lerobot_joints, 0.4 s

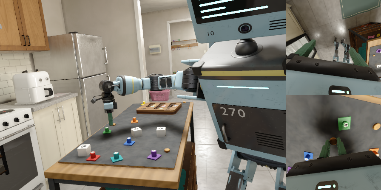R joints 133 114 -101 97 -96 95 21, 248 -684 923, 0 -1 -100, -60 -80 0, 23. L joints -7 132 62 105 128 -97 50, 421 264 1188, 0 0 -100, 0 -100 0, 110. Torso joints 410. Base. Camera 892 290 1275, -67 -72 -18, -71 69 -10
{"right_j1.pos": 133.3, "right_j2.pos": 113.6, "right_j3.pos": -101.0, "right_j4.pos": 97.0, "right_j5.pos": -96.5, "right_j6.pos": 95.3, "right_j7.pos": 20.8, "right_grip.pos": 21, "left_j1.pos": -7.2, "left_j2.pos": 132.3, "left_j3.pos": 61.7, "left_j4.pos": 104.5, "left_j5.pos": 128.3, "left_j6.pos": -97.5, "left_j7.pos": 50.1, "left_grip.pos": 100, "t1.pos": 410.0, "forward.pos": 0.0, "left.pos": 0.0, "turn_left.pos": 0.0}

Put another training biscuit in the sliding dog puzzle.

{"right_j1.pos": 133.0, "right_j2.pos": 114.1, "right_j3.pos": -100.7, "right_j4.pos": 97.0, "right_j5.pos": -96.4, "right_j6.pos": 95.5, "right_j7.pos": 21.8, "right_grip.pos": 18, "left_j1.pos": -7.2, "left_j2.pos": 132.3, "left_j3.pos": 61.7, "left_j4.pos": 104.5, "left_j5.pos": 128.3, "left_j6.pos": -97.5, "left_j7.pos": 50.1, "left_grip.pos": 100, "t1.pos": 410.0, "forward.pos": 0.0, "left.pos": 0.0, "turn_left.pos": 0.0}
